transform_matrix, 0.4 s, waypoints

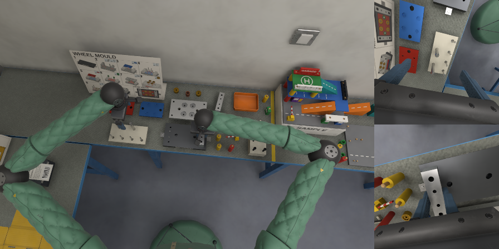R 669 -81 62, 0 0 -100, 10 100 0, 28. L 716 270 201, 0 0 -100, -99 10 0, 110. Base. Camera 280 -7 1248, 35 0 -94, 0 -100 0
right matrix: -0.995 0.098 -0.004 0.669 0.098 0.995 -0.004 -0.081 0.003 -0.005 -1.000 0.062; gripper: 0.028
left matrix: -0.102 -0.995 -0.004 0.716 -0.995 0.102 0.000 0.270 0.001 0.003 -1.000 0.201; gripper: 0.110
base: 0.000 0.000 0.000

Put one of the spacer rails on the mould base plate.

right matrix: -0.995 0.098 -0.004 0.669 0.098 0.995 -0.004 -0.081 0.003 -0.004 -1.000 0.054; gripper: 0.000
left matrix: -0.102 -0.995 -0.003 0.716 -0.995 0.102 0.002 0.270 -0.001 0.004 -1.000 0.201
